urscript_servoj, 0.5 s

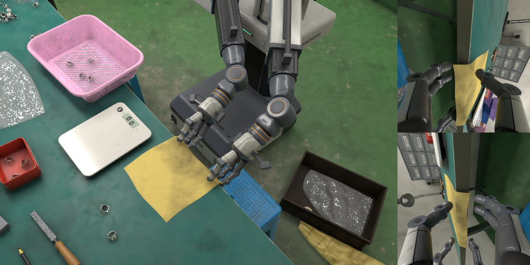R joints -57 75 159 -76 -47 -89, 582 332 752, 93 13 -35, -35 -6 -94, 40, tips 0 -29 146, 12 28 147, -12 28 147. L joints 44 77 52 61 -45 101, 591 486 756, 87 -2 -50, 50 -1 87, 43, tips 0 31 145, 12 -30 147, -12 -29 147. Torso joints 477. Camera 907 789 1561, -37 -45 -81, -78 63 1
servoj([-0.9936, 1.3110, 0.159, -1.3226, -0.8129, -1.5501]) # right
rq_move(174) # right
set_thumb([0.000, -0.029, 0.146]) # right
set_index([0.012, 0.028, 0.147]) # right
set_middle([-0.012, 0.028, 0.147]) # right
servoj([0.7713, 1.3396, 0.052, 1.0624, -0.7889, 1.7712]) # left
rq_move(168) # left
set_thumb([0.000, 0.031, 0.145]) # left
set_index([0.012, -0.030, 0.147]) # left
set_middle([-0.012, -0.029, 0.147]) # left
set_torso([0.477])

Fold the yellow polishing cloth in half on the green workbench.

servoj([-0.9960, 1.3277, 0.155, -1.3069, -0.8192, -1.5716]) # right
rq_move(204) # right
set_thumb([0.000, -0.021, 0.146]) # right
set_index([0.012, 0.020, 0.147]) # right
set_middle([-0.012, 0.020, 0.147]) # right
servoj([0.7763, 1.3590, 0.048, 1.0467, -0.8023, 1.7909]) # left
rq_move(192) # left
set_thumb([0.000, 0.024, 0.145]) # left
set_index([0.012, -0.023, 0.147]) # left
set_middle([-0.012, -0.023, 0.147]) # left
